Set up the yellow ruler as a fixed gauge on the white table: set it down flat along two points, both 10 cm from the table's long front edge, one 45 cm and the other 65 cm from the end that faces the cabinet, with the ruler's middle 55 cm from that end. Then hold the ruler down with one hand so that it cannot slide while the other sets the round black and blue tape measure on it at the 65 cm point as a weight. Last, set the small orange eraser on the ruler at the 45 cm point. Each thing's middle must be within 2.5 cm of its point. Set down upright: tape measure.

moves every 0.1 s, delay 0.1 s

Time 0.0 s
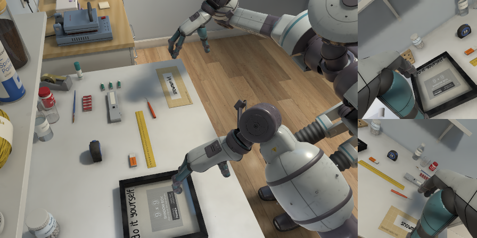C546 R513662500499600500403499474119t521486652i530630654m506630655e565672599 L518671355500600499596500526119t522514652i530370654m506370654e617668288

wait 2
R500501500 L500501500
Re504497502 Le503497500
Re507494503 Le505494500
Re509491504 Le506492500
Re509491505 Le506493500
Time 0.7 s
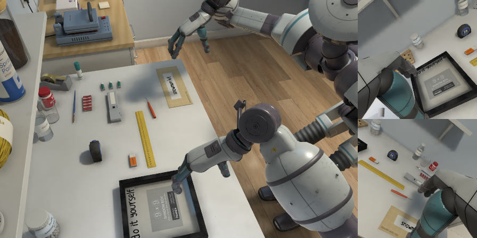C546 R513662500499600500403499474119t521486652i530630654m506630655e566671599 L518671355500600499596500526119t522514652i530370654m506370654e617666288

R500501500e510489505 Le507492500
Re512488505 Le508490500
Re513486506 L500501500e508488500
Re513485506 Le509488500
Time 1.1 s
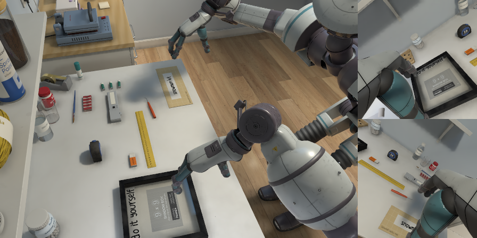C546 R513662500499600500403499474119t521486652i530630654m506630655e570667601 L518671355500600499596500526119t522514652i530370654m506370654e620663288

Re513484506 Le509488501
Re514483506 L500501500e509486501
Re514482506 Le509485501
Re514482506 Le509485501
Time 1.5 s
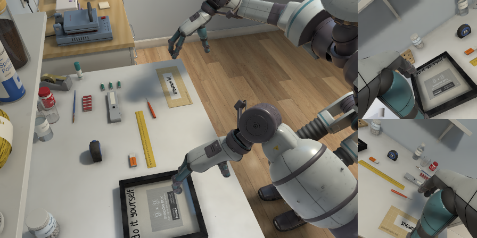C546 R513662500499600500403499474119t521486652i530630654m506630655e575660603 L518671355500600499596500526119t522514652i530370654m506370654e623658289

R501501500e513481505 Le509484501
Re513481505 Le509484501
Re512481505 Le508484501
Re511482504 Le508485501
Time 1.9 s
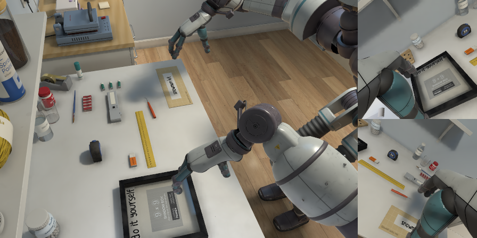C546 R513662500499600500403499474119t521486652i530630654m506630655e580653605 L518671355500600499596500526119t522514652i530370654m506370654e627651289

R500500500e510483503 L500500501e507485501
Re510483503 Le507484501
Re510483503 Le507484502
R501500500e510482502 L501500500e508484502
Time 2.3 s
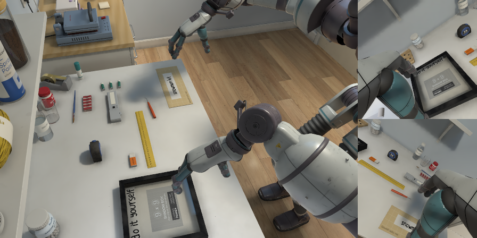C546 R513662500499600500403499474119t521486652i530630654m506630655e584646607 L518671355500600499596500526119t522514652i530370654m506370654e630645289

Re509484502 Le507485502
R500500500e507487501 Le505487501
R500499500e505491501 L500500500e504490501
Re504492501 Le503492501
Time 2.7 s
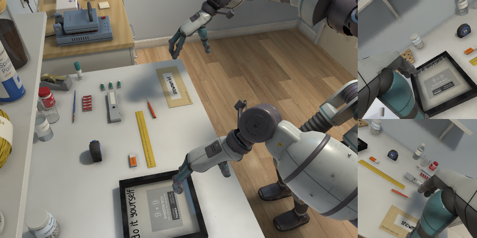C546 R513662500499600500403499474119t521486652i530630654m506630655e588639608 L519671355500600499597500526119t522514652i530370654m506370654e632639290

L500498500
Re502496500 Le501495501
hold
hold
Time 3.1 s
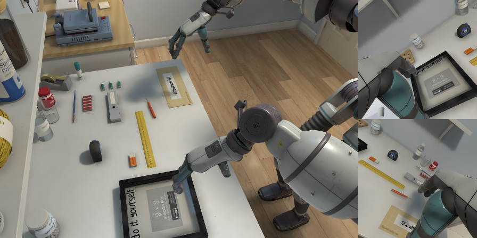C546 R513662500499600500403499474119t521486652i530630654m506630655e589637608 L519671355500600499596500526119t522514652i530370654m506370654e633636291

hold
hold
hold
hold
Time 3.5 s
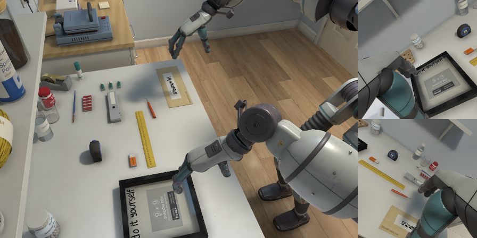C546 R513662500499600500403499474119t521486652i530630654m506630655e589637608 L519671355500600499596500526119t522514652i530370654m506370654e633636291

Li499500500m500502500
Li497500500m500524498
Li495500500m500554482
Li493500499m502567454
Lm503549448
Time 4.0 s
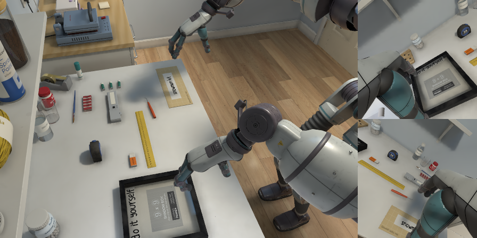C546 R513662500499600500403499474119t521486652i530630654m506630655e589637608 L519671355500600499596500526103t522514652i526371653m505410645e633636291

Lm502522462
hold
Lm500502492
Li499501500m500500494
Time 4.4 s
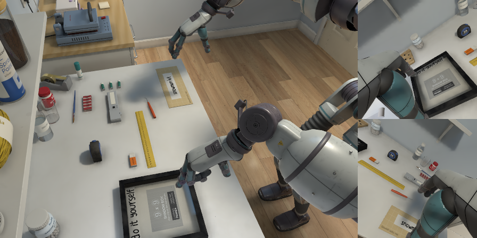C546 R513662500499600500403499474119t521486652i530630654m506630655e589637608 L519671355500600499596500526084t522514652i522374654m508446598e633636291

Rt500503501i500497501m500496500 L496502506t500497501i500504500
Rt500507501i500493501m500493500 L489505516t500493501i500507500
Rt500510501i500490501m500490500 L481508528t500490501i500507499
Rt500511500i500490500m500489500 L475511538t500489501i500507499
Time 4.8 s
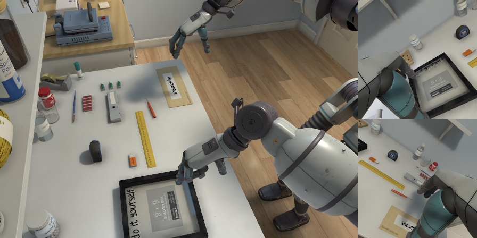C546 R514662500499600500403499474113t521491653i530624655m506625654e589637608 L516672359500600500596500526075t522509653i522382656m508445593e630637292

Rt500510500i500490500m500489500 L472513543t500490500i500507499e456517525
Rt500510500i500490500m500489500 L470513546t500489500i500508500e455516528
Rt500511500i500489500m500489500 L470512545t500489500i500510496e455515531
Rt500511500i500490500m500489500 L470514546t500491499i501511491e457517533
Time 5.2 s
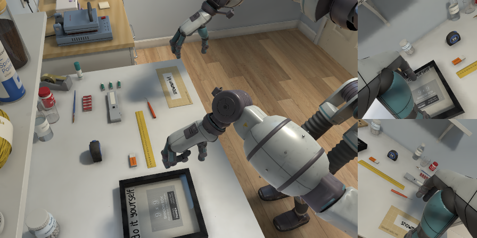C546 R513662500499600500403499474086t522504653i530611655m506611654e589637608 L504677376500600499596500526056t522495653i522392655m508445593e613644302

Rt500511500i500490500m500489500 L470514546t500490493i501510485e459515534
Rt500511500i500489500m500489500 L470513547t501489486i502509484e461513536
Rt500510500i500490500m500495500 L470513546t502490483i501503492e463511537
Rt500502500i500496500m500495500 L470513546501500501500t501495489i501502495e465510538
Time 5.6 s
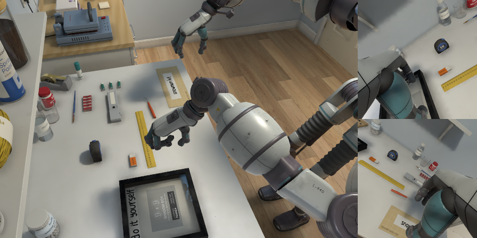C546 R513662500499600500403499474059t521518653i530597655m506598655e589637608 L492683395501600499596500526035t523481644i524407637m508445593e596650316

Rt500502500i500497500m500496500 L470514546t501497495i500500499e467509539
Rt500498500m500499500 L470513546t500497500i501503499m500500499
Rt500506499i500494499m500499499 L470513546t500499498i500501500m501500500
Rt500501500i500499500m500499500 L471514546t500499500i500502499
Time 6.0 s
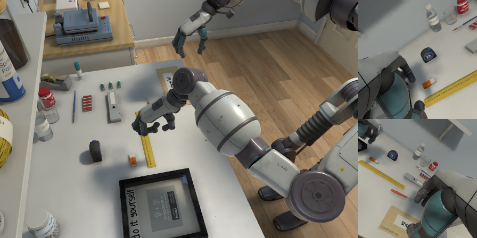C546 R513662500499600500403499474053t522520653i530593655m506594654e589637608 L479688413501600500596499526029t524476636i525408635m508445592e582654332

Rt500502500i500499500m500499500 L471515545t501500497i500499500m500500501e474503543
Ri500502500 L471517544i500499500e476501542
L475523537t500500498
L482532527
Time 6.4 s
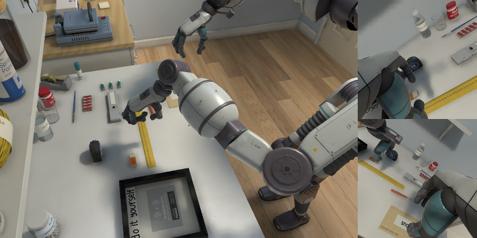C546 R513662500499600500403499474050t521522653i530592655m506594654e589637608 L467695432500600500596500526029t525476634i525408635m508445593e570655351

Ri500501500 L489535516
L494533509
L496528504e503509507
L498523503
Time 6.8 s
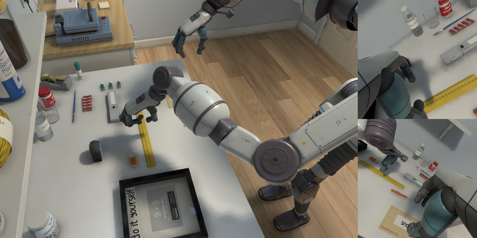C546 R513662500499600500403499474050t522522653i530593654m506594654e589637608 L463708438500600500596500526029t524476633i525408635m508445593e568660361

L498513502
L500506501
hold
hold
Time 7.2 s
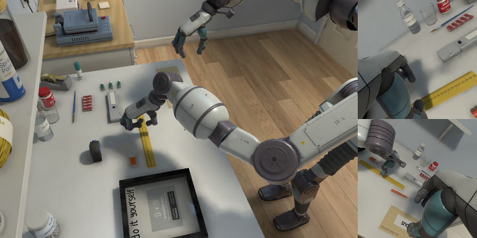C546 R513662500499600500403499474050t522522653i530593654m506594654e589637608 L462713439500600500596500526029t524476633i525408635m508445593e569662363

L504508496t500499500i500501500
L507515494500501499500i500502499m500500499
L509521494i500501500m500501500
L506519496t500499500
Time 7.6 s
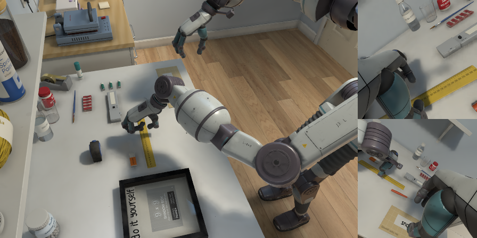C546 R513662500499600500403499474050t522522653i530593654m506594654e589637608 L464717437500600500597500526027t524475633i525409635m508445593e571664361

L504517498
L501513499
L500507500m500499500
L500503500
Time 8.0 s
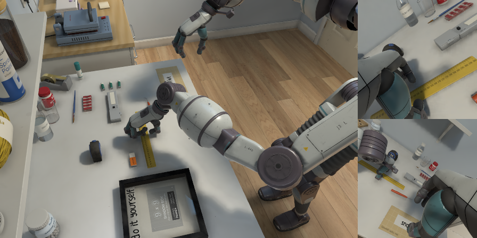C546 R513662500499600500403499474050t522522653i530593654m506594654e589637608 L466723437501600500597500525026t524474633i525409635m508446593e573667361

hold
hold
L500501500
L500503500e499498498
L500504500
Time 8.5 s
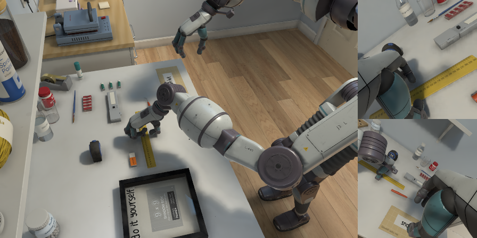C546 R513662500499600500403499474050t522522653i530593654m506594654e589637608 L466724437500600500597500525027t524474633i525409635m508445593e573668361

L499504500
L500505500
L500505500
L500505500
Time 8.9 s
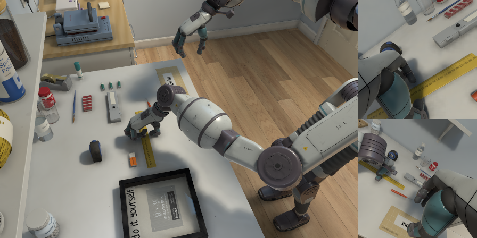C546 R513662500499600500403499474050t522522653i530593654m506594654e589637608 L466726437500600500597500525027t524474633i525409635m508445593e573667361

L500500500
hold
hold
hold
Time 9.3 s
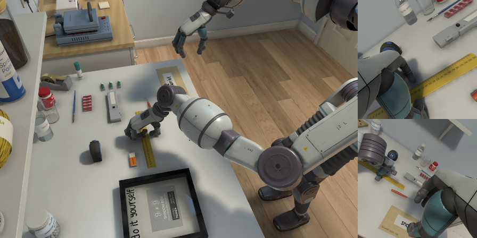C546 R513662500499600500403499474050t522522653i530593654m506594654e589637608 L466726437500600500597500525027t524474633i525409635m508445593e573668361

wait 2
Lt500498500i500502500
Lt500495500i500505500
hold
Lt500496500i500505500
Li501505500
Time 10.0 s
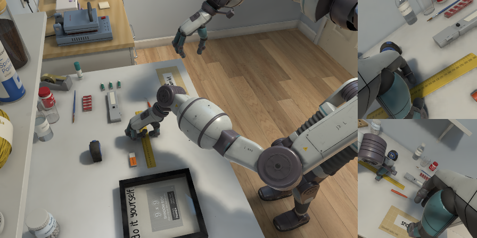C546 R513662500499600500403499474050t522522653i530593654m506594654e589637608 L466726437500600500597500525021t524470633i525413635m508445593e573668361

Li501505500
Lt500498500i501505500
Lt500497500i500505500
Lt500500499i499500500
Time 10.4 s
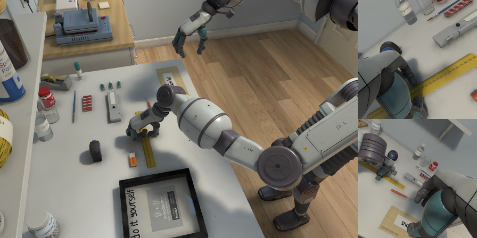C546 R513662500499600500403499474050t522522653i530593654m506594654e589637608 L466726437500600500597500525016t524468634i526419635m508445593e573668361

Lt500496498i500504498m500500498
L500501500t501492497i502508496m500501496
L500501500t501489496i502511495
L500502500m500500496
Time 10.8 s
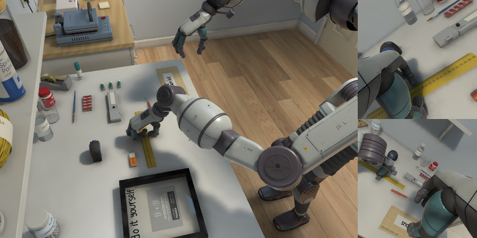C546 R513662500499600500403499474050t522522653i530593654m506594654e589637608 L466726437500600500597500525015t524467634i526419635m508446590e573668361

Lt501488496i502513495m500500496
Lm500500496
L500501500m500500496
hold
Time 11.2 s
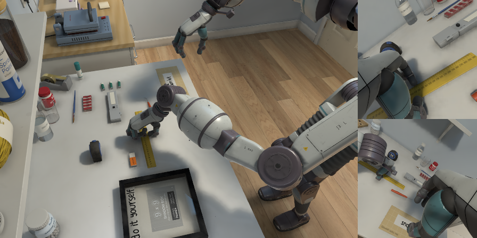C546 R513662500499600500403499474050t522522653i530593654m506594654e589637608 L466726437500600500597500525015t524467634i526419636m508446586e573668361

Lt501488495m500500496
hold
Lm500500496
hold
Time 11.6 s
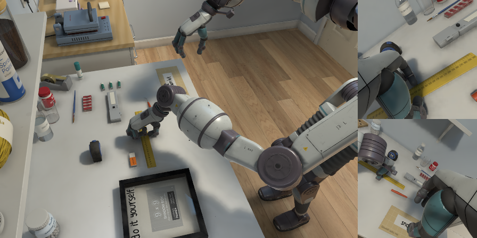C546 R513662500499600500403499474050t522522653i530593654m506594654e589637608 L466726437500600500597500525015t524467634i526419636m508446581e573668361

Rt500502500i500498500m500498500 L500499500m500499498
Rt500505500i500495500m500495500 L500490500
L502478500
Rt500504500i500495500m500495500 L510466501
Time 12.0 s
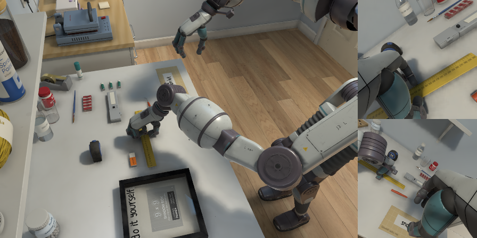C546 R513662500499600500403499474045t522525653i530590654m506590654e589637608 L466723437500600500597500526015t524467634i526419636m508445579e573668361

Rt500504500i500495500m500495500 L523466502e502493484
Rm500495500 L540478504500500500500e510500480
Rt500504500i500495500m500495500 L553493506e517509480
Rt500504500i500495500m500495500 L559501507e521514481
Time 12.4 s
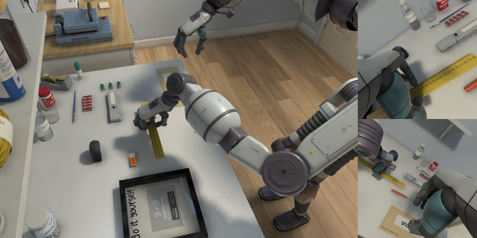C546 R513662500499600500403499474035t522529653i530584654m506584654e589637608 L477712438500600500597500525015t524467634i526419636m508445579e574665355

Rt500504500m500495500 L560503507e521514483
Rt500504500i500495500m500495500 L560502508e520513486
Rt499504500i500495500m500495500 L557504507e519514488
Rt499504500i500495500m500495500 L550510507e518514492
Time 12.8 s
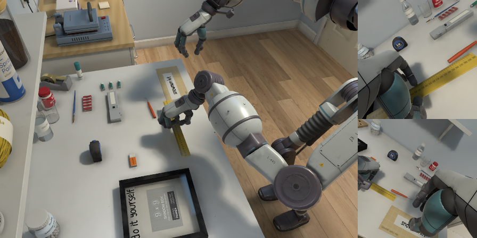C546 R513662500499600500403499474024t522534653i530578655m506578654e589637608 L501713441499600501597501525015t524467634i526419636m508445579e583671348

Rt500505500i500495500m500495500 L540518505e517514495
Rt500505500i500495500m500495500 L525524504e514512498
Rt500505500i500495500m500495500 L513527502e510511500
Rt500505500i500495500m500495500 L505523501
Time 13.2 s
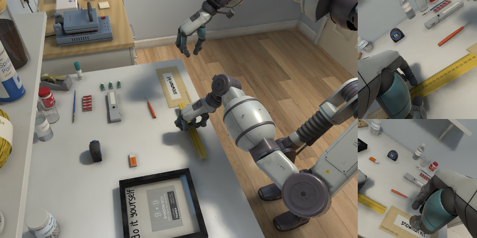C546 R513662500499600500403499474012t522539653i530572655m506572654e589636608 L515720443500600500597500525015t524467634i526419636m508445579e590677345

Rt500505500i500495500m500495500 L502515501
Rt500505500i500495500m500495500 L501507501
Rt500505500i500496500m500496500 L501503501
Rt500505500i500497500
